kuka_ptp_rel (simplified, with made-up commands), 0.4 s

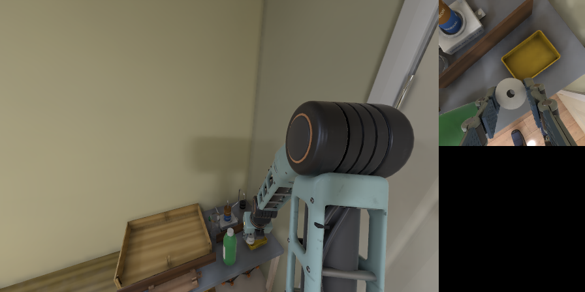R joints 21 16 8 137 -2 7 -4, 436 -89 118, 33 -4 -94, -14 -99 0, 37. Torso joints 442. Base. Camera 11 121 740, 91 -14 -38, -15 -99 0

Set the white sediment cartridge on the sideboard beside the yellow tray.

PTP_REL {A1 -4.98, A2 9.04, A3 -5.60, A4 5.01, A5 0.38, A6 -14.40, A7 1.16}
GRIP(29.0)
